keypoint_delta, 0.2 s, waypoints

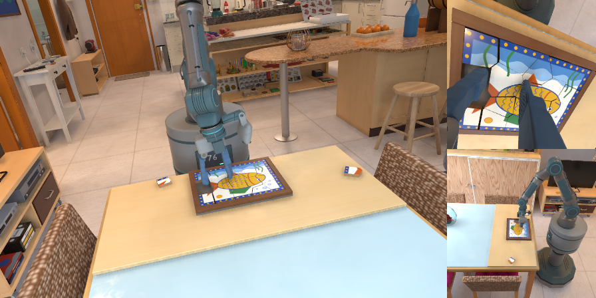R -46 506 870, 16 99 3, 97 -17 19, 61. Base. Camera 1295, -5 43 90, 99 11 0

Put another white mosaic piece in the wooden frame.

R501493501499499499499500499 B500500500
